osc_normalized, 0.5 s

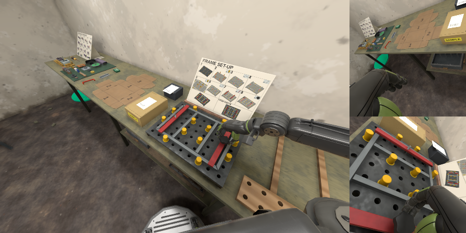R 372 -308 920, 0 0 -100, 90 45 0, 35, tips 14 22 124, 24 72 125, 7 72 125, -10 43 56, -22 41 51. L 301 431 1179, 0 0 -100, -100 0 0, 96, tips 15 12 123, 21 -106 124, 4 -106 125, -13 -107 122, -28 -104 102. Base. Head -10 45. Camera 100 -14 1392, 70 -12 -71, -18 -98 0

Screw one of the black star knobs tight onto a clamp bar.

[0.003, -0.002, -0.001, 0.002, -0.005, -0.079, 0.59, 0.000, -0.006, 0.003, 0.008, 0.008, 0.004, -0.005, 0.007, -0.004, 0.000, 0.000, 0.000, 0.000, 0.000, 0.000, 0.000, 0.000, 0.000, 0.000, 0.000, 0.000, -1.00, 0.000, 0.000, 0.000, 0.000, 0.000, 0.000, 0.000, 0.000, 0.000, 0.000, 0.000, 0.000, 0.000, 0.000, 0.000, 0.000, 0.000, 0.000, 0.000, 0.000]
